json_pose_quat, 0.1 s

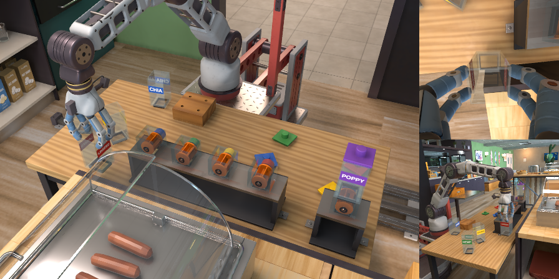R 981 -6 159, 0 0 -100, -4 100 0, 51, tips 18 -34 146, 18 33 146, -18 33 146, -18 -34 146. Base. Camera 1538 699 865, -65 -40 -65, -52 86 -1
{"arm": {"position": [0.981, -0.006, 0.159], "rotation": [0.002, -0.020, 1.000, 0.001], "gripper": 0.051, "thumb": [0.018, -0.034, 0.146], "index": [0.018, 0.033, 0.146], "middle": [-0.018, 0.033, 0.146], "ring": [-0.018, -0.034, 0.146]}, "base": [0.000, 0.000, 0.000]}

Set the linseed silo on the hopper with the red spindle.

{"arm": {"position": [0.979, 0.000, 0.217], "rotation": [0.003, 0.033, 0.999, 0.005], "gripper": 0.036, "thumb": [0.018, -0.002, 0.135], "index": [0.018, -0.012, 0.126], "middle": [-0.018, -0.012, 0.126], "ring": [-0.018, 0.012, 0.126]}}
